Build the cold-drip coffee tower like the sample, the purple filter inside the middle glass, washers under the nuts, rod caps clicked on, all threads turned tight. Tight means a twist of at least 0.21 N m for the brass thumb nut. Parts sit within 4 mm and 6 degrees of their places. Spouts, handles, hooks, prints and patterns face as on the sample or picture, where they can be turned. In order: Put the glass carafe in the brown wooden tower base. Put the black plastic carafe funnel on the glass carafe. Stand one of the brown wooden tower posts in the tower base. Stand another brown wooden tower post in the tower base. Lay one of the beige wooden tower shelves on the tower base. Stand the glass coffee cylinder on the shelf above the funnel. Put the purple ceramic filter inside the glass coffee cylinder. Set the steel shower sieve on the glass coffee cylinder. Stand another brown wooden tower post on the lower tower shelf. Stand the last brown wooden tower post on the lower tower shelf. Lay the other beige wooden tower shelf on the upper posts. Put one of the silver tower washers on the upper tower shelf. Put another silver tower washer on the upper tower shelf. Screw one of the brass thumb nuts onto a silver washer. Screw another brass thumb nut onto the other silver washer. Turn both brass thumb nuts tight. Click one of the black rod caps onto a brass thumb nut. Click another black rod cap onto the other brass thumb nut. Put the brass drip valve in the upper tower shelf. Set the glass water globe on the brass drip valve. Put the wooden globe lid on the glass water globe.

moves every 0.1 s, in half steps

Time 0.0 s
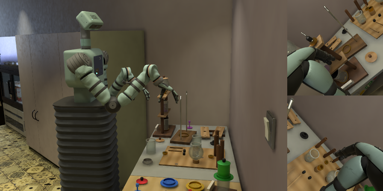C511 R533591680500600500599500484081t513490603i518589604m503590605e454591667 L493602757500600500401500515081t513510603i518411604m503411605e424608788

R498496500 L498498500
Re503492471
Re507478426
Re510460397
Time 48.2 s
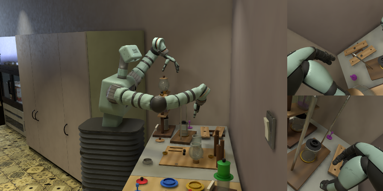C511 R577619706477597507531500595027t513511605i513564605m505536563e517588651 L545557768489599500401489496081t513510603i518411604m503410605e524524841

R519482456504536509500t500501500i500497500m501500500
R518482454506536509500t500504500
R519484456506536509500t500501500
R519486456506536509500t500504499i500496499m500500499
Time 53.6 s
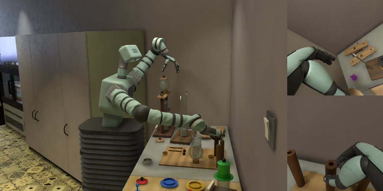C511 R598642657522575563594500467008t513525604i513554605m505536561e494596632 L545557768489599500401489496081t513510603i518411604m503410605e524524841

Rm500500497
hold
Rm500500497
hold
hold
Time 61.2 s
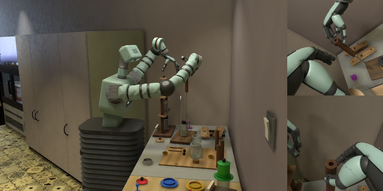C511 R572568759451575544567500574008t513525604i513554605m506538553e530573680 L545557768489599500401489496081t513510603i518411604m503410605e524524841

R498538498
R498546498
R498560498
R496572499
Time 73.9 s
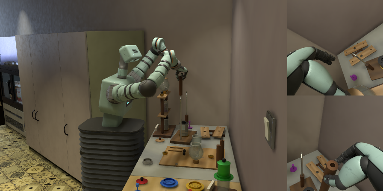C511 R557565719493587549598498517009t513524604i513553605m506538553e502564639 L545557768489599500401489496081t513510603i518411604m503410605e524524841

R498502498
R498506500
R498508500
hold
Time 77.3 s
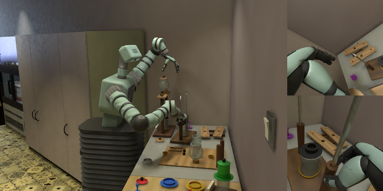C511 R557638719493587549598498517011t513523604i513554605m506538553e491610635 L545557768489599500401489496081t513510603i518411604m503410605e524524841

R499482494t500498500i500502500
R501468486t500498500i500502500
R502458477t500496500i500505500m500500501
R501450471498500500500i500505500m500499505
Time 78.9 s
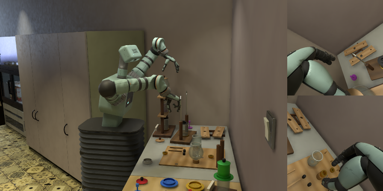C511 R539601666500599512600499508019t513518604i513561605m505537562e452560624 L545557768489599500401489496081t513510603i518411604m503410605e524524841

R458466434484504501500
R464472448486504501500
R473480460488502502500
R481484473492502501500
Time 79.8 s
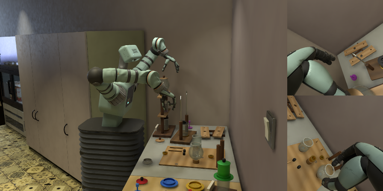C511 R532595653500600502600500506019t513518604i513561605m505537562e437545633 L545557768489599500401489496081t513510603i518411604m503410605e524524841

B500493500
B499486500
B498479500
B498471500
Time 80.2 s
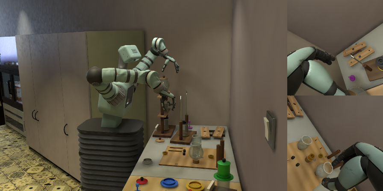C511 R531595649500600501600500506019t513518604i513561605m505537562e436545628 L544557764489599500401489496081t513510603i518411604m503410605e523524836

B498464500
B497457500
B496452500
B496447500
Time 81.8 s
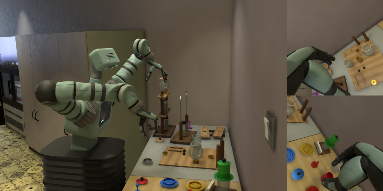C511 R501595545500600502600500505019t513518604i513561605m505537562e407545526 L515556660489599500401489496081t513510603i518411604m503410605e495525734

B496445500
B496450500
B497456499
B498463499
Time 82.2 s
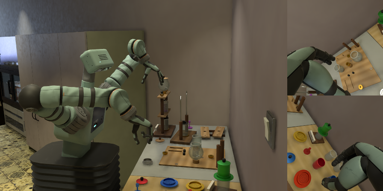C511 R495595524500600502600500505019t513518604i513561605m505537562e401545504 L509557638489599500401489496081t513510603i518411604m503410605e489525712

B498469500
B498476500
B499483500
B499491500
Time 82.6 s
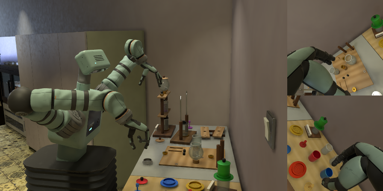C511 R492595513500600502600500505019t513518604i513561605m505537562e398545494 L506557628489599500401489496081t513510603i518411604m503410605e486525702

hold
hold
hold
hold
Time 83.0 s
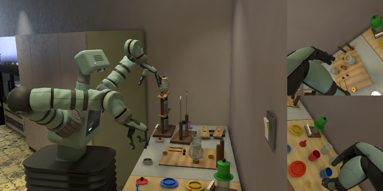C511 R492595513500600502600500505019t513518604i513561605m505537562e397545493 L506557628489599500401489496081t513510603i518411604m503410605e485525701

hold
hold
hold
hold
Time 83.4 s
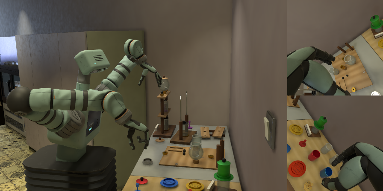C511 R492595513500600502600500505019t513518604i513561605m505537562e397545493 L506557627489599500401489496081t513510603i518411604m503410605e485524701

hold
R498500502 L498502502
R500514500e507508503 L500514502e494506499
R500532500500500502500e508516511 L502530502500500502500e490518500
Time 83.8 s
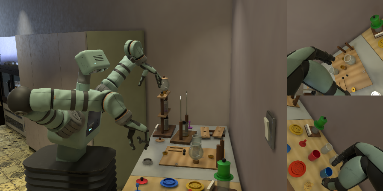C511 R492597513500600502600500505019t513518604i513561605m505537562e398545493 L506558627489599500401489496081t513510603i518411604m503410605e485525701

R500544502e507524517 L504544501e496532501
R503550504e507528517 L504552501e500538500
R500548502e505530515 L502548502e502540500
R498540502500500500500e502532514 L498540502e504540499
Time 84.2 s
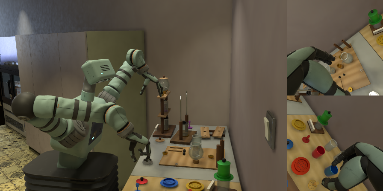C511 R493609513499600502600501505019t513518604i513561605m505537562e399551497 L507570627488599500401488496081t513510603i518411604m503410605e484533701

R496534503e502534514 L494534503e504540499
R496536501e502538514 L494536503e504542499
R496534503e500542512 L496536503e506544499
R496530503e498546513 L494532503e516550497
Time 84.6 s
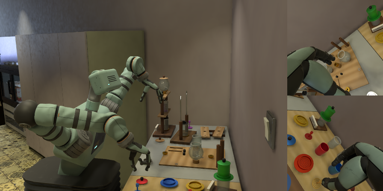C511 R493618513499600502600501505019t513518604i513561605m505537562e398559501 L507579627488599500401488496081t513510603i518411604m503410605e485542701

R496520501500500498500e494548513 L494522503e522552496
R494506503e492538512 L492508503500500498500e515538495
R492496503e497516505 L491496504e506514497
hold
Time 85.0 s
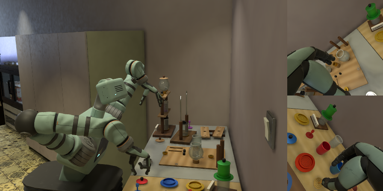C511 R492620513500600502600500505019t513518604i513561605m505537562e396567504 L506582627489599500401489496081t513510603i518411604m503410605e487549701

hold
R498500502500500500500
Lm500501500
L504502511t500495501i500505501m500505500
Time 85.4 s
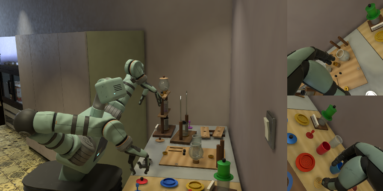C511 R492620513500600502600500505019t513518604i513561605m505537562e396566503 L505582628489599500401489496081t513510603i518411604m503411605e488549701

L505504528502500500500e513520518
L507508548i500505501m500505500e518534533
L512514565504500499500t500494500i500505500m500505500e513544549
L517516582506500499500t500498500i500502500m500501500e499550563
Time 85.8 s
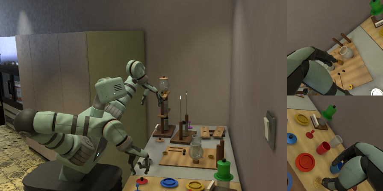C511 R492620513500600502600500505019t513518604i513561605m505537562e396566503 L507584637490599502401490496074t513504604i518418606m503417605e489556708

L521518594506500499500t500487501i500507501m500504500
L524518599506500497500t500499500i500501500m500503500
R498498500 L526518601508502497500t500489501i500506501m500504500
L528516601508502499500t500504499i500498499m500501500
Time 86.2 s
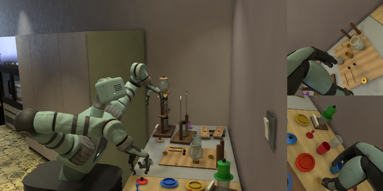C511 R492620513500600502600500505019t513518604i513561605m505537562e396566503 L513588658491599506400492497063t513497605i518422606m504421605e484569724

L532514600508502499500
L534514600508502499500m500499500
L536512597508500499500
L538510597506500497500t500501500
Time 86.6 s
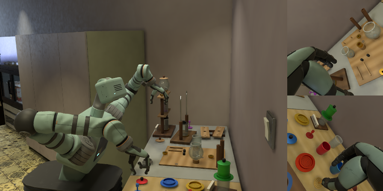C511 R492620513500600502600500505019t513518604i513561605m505537562e396566503 L520592680492599511400492497068t513501604i518420605m504421605e475582735

L542510596506502497500
L544508596508504497500
L546506595508504497500
L549506593508502497500
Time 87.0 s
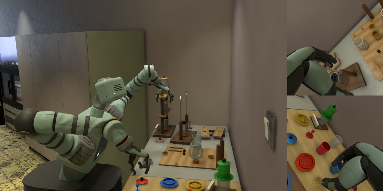C511 R492620513500600502600500505019t513518604i513561605m505537562e396566503 L530594701494599515400494499068t513501604i518420605m504420605e467591740

L555506592508502497500
L559502589508504497500
L560502587508504497500
L566502584508502497500
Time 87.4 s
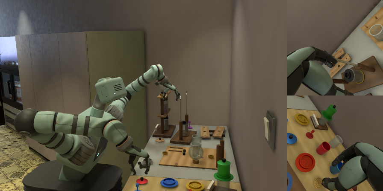C511 R492620513500600502600500505019t513518604i513561605m505537562e396566503 L540595719495598518400494501068t513501604i518420605m504420605e466592740

L571500579508502497500
L576500572505504495500
L579502567505504495500
L584506560507504495500
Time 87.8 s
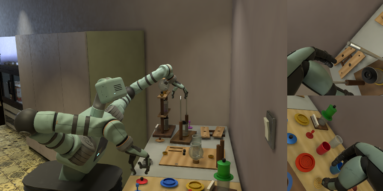C511 R492620513500600502600500505019t513518604i513561605m505537562e396566503 L558597738496597522400495503068t513501604i518420605m504420605e473588738

L586508550507504495500
L584514538507504495500
L582520526507504495500e564474458
L576528515508504497500
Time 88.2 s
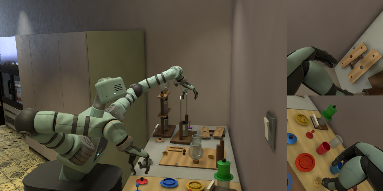C511 R492620513500600502600500505019t513518604i513561605m505537562e396566503 L576601747498597526400496506068t513501604i518420605m504420605e486582730

L568532508507504495500
L563544499505504495500
L556554494503504495500
L547564492506504497500
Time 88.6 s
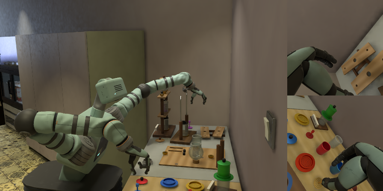C511 R492620513500600502600500505019t513518604i513561605m505537562e396567503 L590611748500596529400498509068t513501604i518420605m504420605e497583723

L539570489506506497500
L530578488503506495500
L522586488503506495500
L517592491506506497500
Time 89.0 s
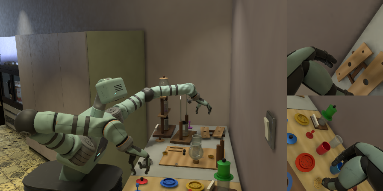C511 R492620513500600502600500505019t513518604i513561605m505537562e396567503 L598629746503595532401499513068t513501604i518420605m504420605e502589722

L511598492504506497500e516532497
L505592493504506497500e513526496
L501578494504504497500
L498560498
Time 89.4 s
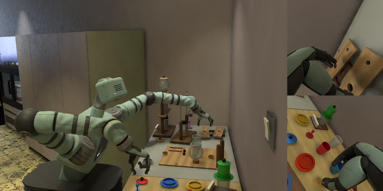C511 R492620513500600502600500505019t513518604i513561605m505537562e396566503 L600650745506593535401500517068t513501604i518420605m504420605e504595722

L498542498500502500500
L498524498
hold
hold
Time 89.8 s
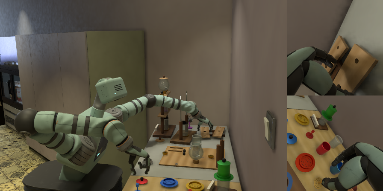C511 R492620513500600502600500505019t513518604i513561605m505537562e396566503 L600657745506593535402500518068t513501604i518420605m504420605e505598722

hold
hold
hold
L497494496
L497494494
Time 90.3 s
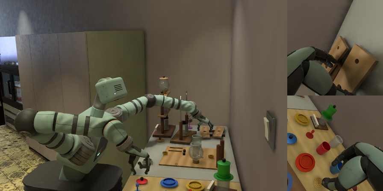C511 R492620513500600502600500505019t513518604i513561605m505537562e396566503 L600656745506593535402500518068t513501604i518420605m504420605e505598722

hold
hold
L498498500
L502504510502500498500
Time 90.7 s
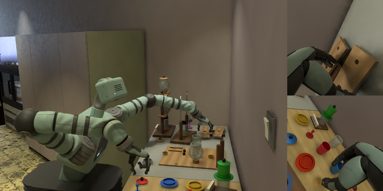C511 R492620513500600502600500505019t513518604i513561605m505537562e396566503 L600657745506593535402500518068t513501604i518420605m504420605e505598722

L505510517
L506516519
L503518516
L499516508
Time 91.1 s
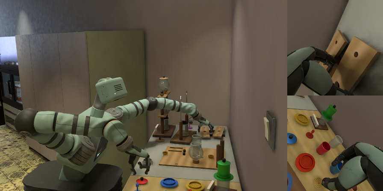C511 R492620513500600502600500505019t513518604i513561605m505537562e396566503 L602661749507593535402501518068t513501604i518420605m504420605e507603720

L498514500
L498506498
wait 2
Lt500496500i500504500m500503500
Lt500494500i500506500m500505500
